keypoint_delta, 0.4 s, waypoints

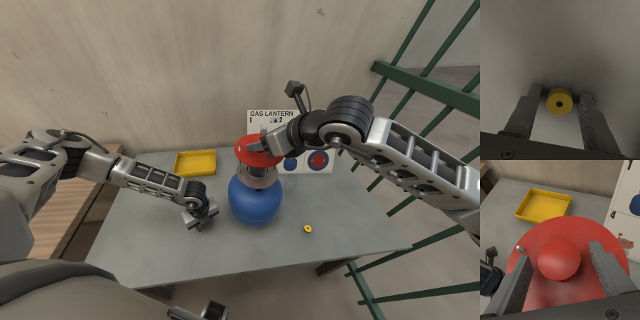R 56 265 333, -48 65 60, 78 0 63, 62. L -130 594 252, -1 100 0, 84 0 54, 40. Base. Head 17 45. Camera 610, 0 71 71, 100 0 0

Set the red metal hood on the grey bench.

R498502502506500504495500495 L500500500500500500500500500 B500500500 E499500
